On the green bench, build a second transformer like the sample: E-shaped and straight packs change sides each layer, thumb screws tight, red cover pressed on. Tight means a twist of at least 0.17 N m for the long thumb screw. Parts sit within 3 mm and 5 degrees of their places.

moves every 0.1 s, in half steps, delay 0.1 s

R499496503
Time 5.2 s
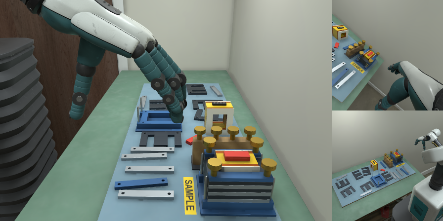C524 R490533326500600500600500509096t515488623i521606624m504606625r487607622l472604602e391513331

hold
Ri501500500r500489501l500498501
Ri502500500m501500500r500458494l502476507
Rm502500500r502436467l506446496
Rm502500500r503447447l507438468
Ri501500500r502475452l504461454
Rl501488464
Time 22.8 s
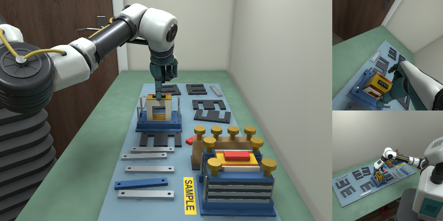C524 R496569440502600500503500600053t515499624i515593626m506543574r490540566l479539559e439535363

R520490474500540500500i500489485
R528494466500552500500t500498499i501489484
R531494463500558500500t500486498i501490490
R533494462500558500500i501490496
R530494466500554500500t500502500i499501501
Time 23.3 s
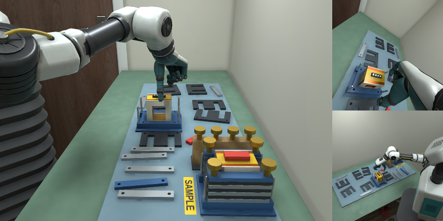C524 R503567432502600499541500591048t515497625i516576608m506543574r490540566l479539559e439525353

R526496471500546500500t501519500i500498500m500500498r500501498l500500499
R517496481500534500500t500507500i501496499m500501500r501500500l500500501
R507496491t500504496m500500501l500500501
Rt500503491m500500501r500500501l500500501
Rt501512482
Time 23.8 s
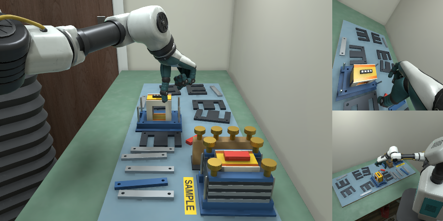C524 R507567427501600499565500576036t515505624i517569608m506544574r491540566l479539560e438520348

R499498503t501513484
Rt501510489
Rt501508496 B502506494
Rt500503499i500496499l500500499 B506518482
Rt500509498i501489496m500500497r500500497l501500497 B510531469
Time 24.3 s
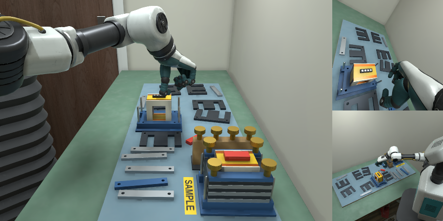C524 R507567425501600499566500575019t517522606i517569608m506544574r490540566l478539560e437520348

Rt500503500i499500500m501500500r500500501l501500500 B514543458
Rt501506499i501497499m500500499r500500499l500500499 B517551450
Rt500499501i499506502m500500502r500500502l500500501 B519556445
B521558443
Rr500500501 B520555445
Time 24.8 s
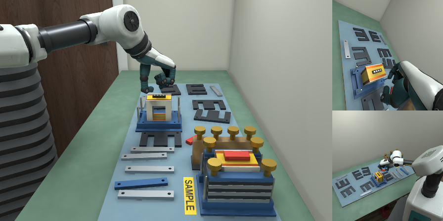C524 R493566427501600499578500562012t517527606i518565607m506543574r490540566l479539559e414521361

B517548451
B513540460
B509529472
B505515486
hold
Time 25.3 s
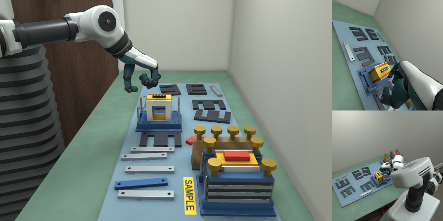C524 R484567430501600498587500550015t517526606i517568607m506543574r490540566l479539559e393520377

hold
hold
hold
hold
hold
